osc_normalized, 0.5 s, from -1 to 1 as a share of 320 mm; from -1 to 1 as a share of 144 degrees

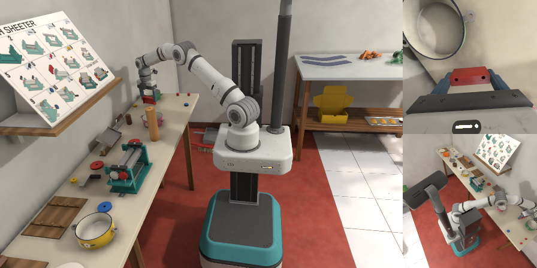R -312 -594 50, 0 0 -100, 28 96 1, 84. Base. Camera 1151 75 713, -84 -20 -51, -20 98 -6

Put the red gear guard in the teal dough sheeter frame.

[0.316, 0.081, 0.113, -0.021, -0.004, 0.192, -0.32, 0.000, 0.000, 0.000]
